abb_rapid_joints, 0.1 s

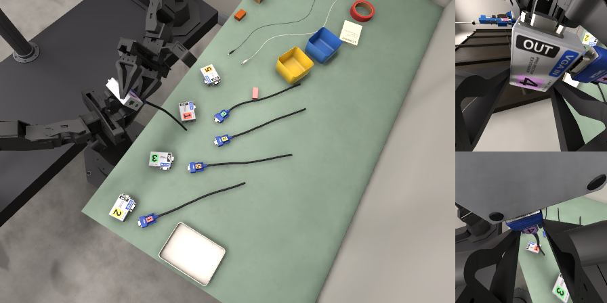R joints 52 13 93 87 24 81, 362 44 304, 22 94 -27, 97 -21 8, 30. L joints 45 2 91 56 28 13, 388 24 378, 33 -89 -31, 16 37 -91, 49. Camera 732 -132 992, -16 30 -94, 78 63 7
T_ROB_R: MoveAbsJ [51.6,12.6,93.2,87.5,24.2,81.1], vmax, fine, tool0;
T_ROB_R: g_MoveTo 29.8;
T_ROB_L: MoveAbsJ [45.3,2.3,90.8,56.5,28.3,12.8], vmax, fine, tool0;
T_ROB_L: g_MoveTo 49.3;

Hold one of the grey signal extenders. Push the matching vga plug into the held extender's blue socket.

T_ROB_R: MoveAbsJ [51.6,12.6,93.4,87.5,23.9,80.9], vmax, fine, tool0;
T_ROB_R: g_MoveTo 19.8;
T_ROB_L: g_MoveTo 39.3;
